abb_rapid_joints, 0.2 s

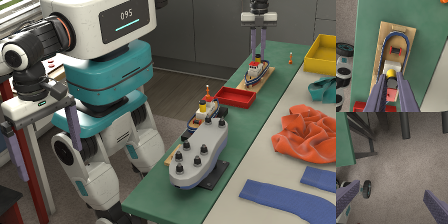R joints 109 89 -87 109 -82 111 -153, 341 -467 1048, 0 0 -100, -10 -100 0, 128. L joints 85 108 -94 107 -80 75 -63, 295 523 891, 10 -18 -98, 86 51 0, 20. Torso joints 361. Base. Camera 1089 -901 1641, -57 64 -52, 77 63 -7
T_ROB_R: MoveAbsJ [109.3,88.9,-86.5,108.7,-81.8,111.2,-153.2], vmax, fine, tool0;
T_ROB_R: g_MoveTo 128.0;
T_ROB_L: MoveAbsJ [84.8,108.3,-94.0,106.9,-80.4,75.5,-62.7], vmax, fine, tool0;
T_ROB_L: g_MoveTo 19.8;
Set_torso [360.8];
Set_base [0.0,0.0,0.0];

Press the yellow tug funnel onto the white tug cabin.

T_ROB_R: MoveAbsJ [109.3,88.8,-86.5,108.6,-81.8,111.2,-153.1], vmax, fine, tool0;
T_ROB_L: MoveAbsJ [84.3,108.0,-94.9,106.6,-80.5,74.1,-62.9], vmax, fine, tool0;
T_ROB_L: g_MoveTo 0.0;
Set_base [-0.2,0.0,0.0];
